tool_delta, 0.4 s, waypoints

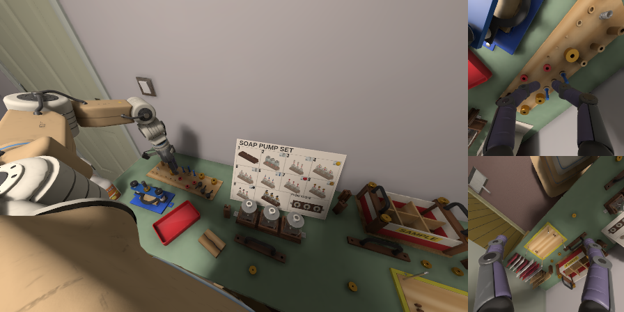R 408 266 -70, 0 100 0, -38 0 92, 126, tips 0 -74 146, 0 74 147. L -267 529 494, 10 99 10, -37 -5 93, 18, tips 0 18 146, 0 -17 147. Base. Head 38 42. Camera 622, 0 67 74, 100 0 0

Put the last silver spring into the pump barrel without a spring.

Rt500500500i500500500 L600614526497495442499i500501500 B500500500
